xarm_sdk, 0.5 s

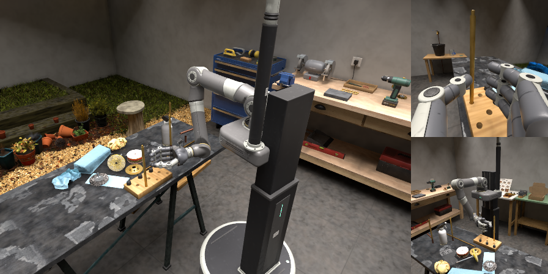R 364 400 154, 17 98 0, 98 -17 0, 27, tips 0 -27 176, 30 25 179, 0 24 178, -30 24 178. Base. Camera -718 991 1024, 66 -56 -51, -64 -77 3
arm.set_servo_cartesian([364.1, 399.9, 153.7, -58.8, -89.9, -41.2])
arm.set_gripper_position(153)
arm.move_thumb(0.0, -26.6, 175.9)
arm.move_index(30.3, 24.8, 178.6)
arm.move_middle(0.0, 24.1, 178.5)
arm.move_ring(-30.3, 24.3, 178.0)
base.move(0.0, 0.0, 0.0)

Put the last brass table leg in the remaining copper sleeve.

arm.set_servo_cartesian([351.2, 425.0, 156.3, -46.0, -89.8, -52.4])
arm.set_gripper_position(152)
arm.move_thumb(0.0, -26.4, 175.8)
arm.move_index(30.3, 24.9, 178.5)
arm.move_middle(0.0, 24.2, 178.4)
arm.move_ring(-30.3, 24.4, 177.9)
base.move(0.2, 0.0, 0.0)
